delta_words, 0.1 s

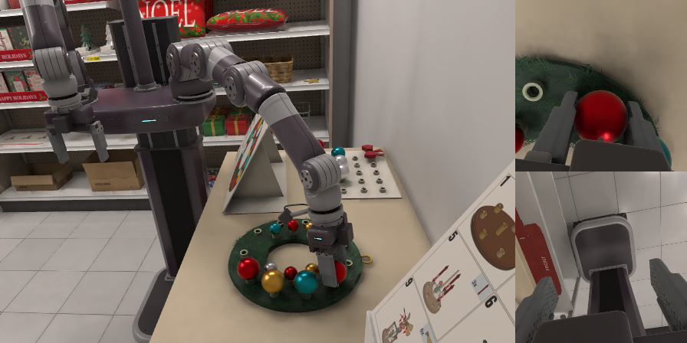R -458 355 831, 0 100 0, -100 0 9, 94. L 117 563 599, 11 98 -17, -53 -8 -84, 48. Base. Camera 616, -4 46 89, 100 8 0

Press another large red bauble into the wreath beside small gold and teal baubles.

R right 0 tipaway 0 L down 2 tipaway 0 close 9 B500500500
